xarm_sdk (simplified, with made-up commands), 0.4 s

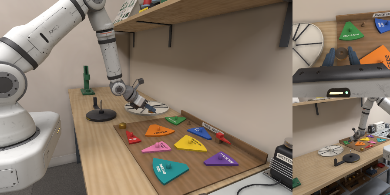R 590 289 78, 80 14 -58, 17 -99 0, 35. Camera 315 -546 374, 27 93 -26, 96 -27 3
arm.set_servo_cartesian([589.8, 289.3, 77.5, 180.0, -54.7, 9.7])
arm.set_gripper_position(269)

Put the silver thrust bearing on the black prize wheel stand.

arm.set_servo_cartesian([493.1, 333.1, 115.5, 180.1, -54.8, 6.3])
arm.set_gripper_position(192)
